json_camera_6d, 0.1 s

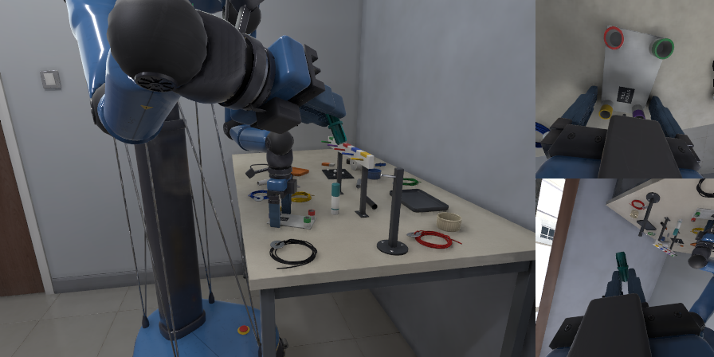R 76 -87 409, 73 10 68, -67 32 67, 15. L 39 112 960, 3 96 28, -35 27 -90, 94. Base. Camera 392, -3 -96 -28
{"right": {"position": [0.076, -0.087, 0.409], "rotation": [0.146, 0.942, -0.302, -0.671, 0.318, 0.669], "gripper": 0.015}, "left": {"position": [0.039, 0.112, 0.960], "rotation": [0.936, 0.073, -0.344, -0.350, 0.274, -0.896], "gripper": 0.094}, "base": [0.000, 0.000, 0.000]}

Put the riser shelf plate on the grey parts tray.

{"right": {"position": [0.076, -0.087, 0.409], "rotation": [0.145, 0.942, -0.301, -0.672, 0.318, 0.669], "gripper": 0.000}, "left": {"position": [0.039, 0.113, 0.960], "rotation": [0.936, 0.072, -0.344, -0.350, 0.266, -0.898], "gripper": 0.054}, "base": [0.000, 0.000, 0.000]}
